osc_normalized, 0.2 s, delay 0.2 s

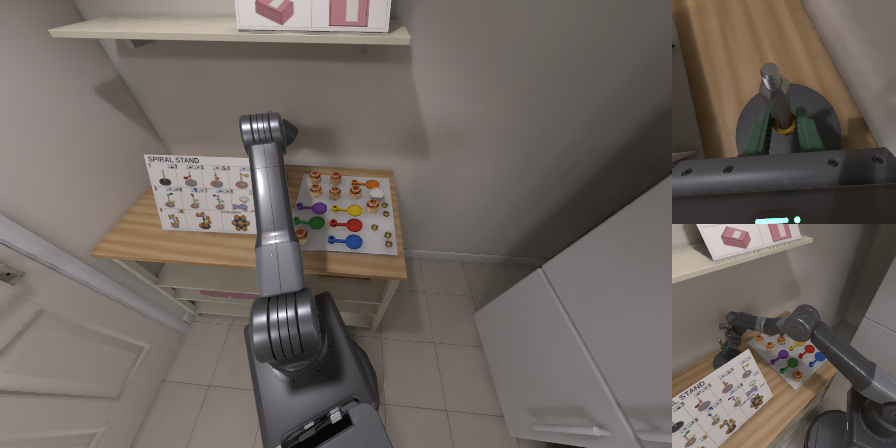R 869 -97 958, 47 47 -74, 71 -71 0, 27. Base. Head -24 50. Camera -96 -32 1578, 58 -26 -77, -41 -91 0

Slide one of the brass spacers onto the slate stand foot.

[0.002, 0.001, -0.147, 0.000, 0.000, 0.000, 1.00, 0.000, 0.000, 0.000, 0.000, 0.000]
